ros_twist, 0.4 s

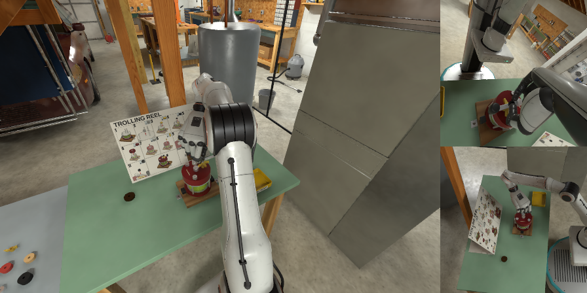R 535 -151 181, -3 4 -100, -65 76 5, 1, tips 24 50 155, 26 81 157, 9 64 90, -14 61 80, -32 59 73. Base. Camera 12 108 722, 64 -43 -63, -56 -83 0

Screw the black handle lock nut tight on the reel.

twist: {linear: {x: -0.003, y: -0.002, z: 0.016}, angular: {x: 0.00, y: 0.00, z: 0.51}}
gripper: {position: 0.002}
thumb: {thumb_x: -0.007, thumb_y: -0.032, thumb_z: 0.014}
index: {index_x: -0.005, index_y: 0.028, index_z: 0.014}
middle: {middle_x: 0.000, middle_y: 0.001, middle_z: 0.001}
ring: {ring_x: 0.000, ring_y: 0.000, ring_z: 0.000}
little: {little_x: 0.000, little_y: 0.000, little_z: 0.000}
cmd_vel: {linear: {x: 0.000, y: 0.000}, angular: {z: 0.000}}
